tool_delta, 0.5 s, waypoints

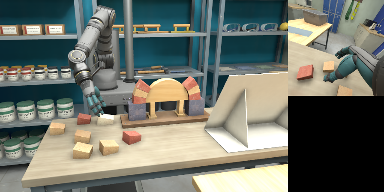R -154 281 755, 49 87 1, 2 0 -100, 70, tips 13 -2 104, 18 80 105, 4 81 106. Base. Camera 423, 0 30 95, 100 1 0

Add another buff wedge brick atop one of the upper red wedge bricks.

R373578514497508504501t500500500i500500500 B500500500
